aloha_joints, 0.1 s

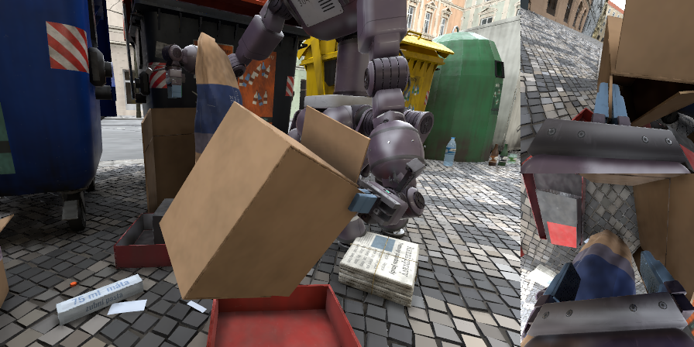R joints 51 57 -3 96 52 -94 20, 695 -423 591, 0 0 -100, 0 -100 0, 94. L joints 47 17 64 25 133 -82 -133, 532 501 362, 98 3 19, -2 -96 29, 3. Torso joints 26. Camera 935 843 529, -47 -85 -23, -88 47 3
[0.826, 0.299, 1.108, 0.435, 2.326, -1.426, -2.325, 0.04, 0.896, 1.001, -0.056, 1.671, 0.908, -1.642, 0.347, 1.00, 0.026]

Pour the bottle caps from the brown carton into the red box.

[0.824, 0.290, 1.143, 0.395, 2.362, -1.522, -2.373, 0.00, 0.896, 1.001, -0.056, 1.671, 0.908, -1.641, 0.347, 1.00, 0.026]
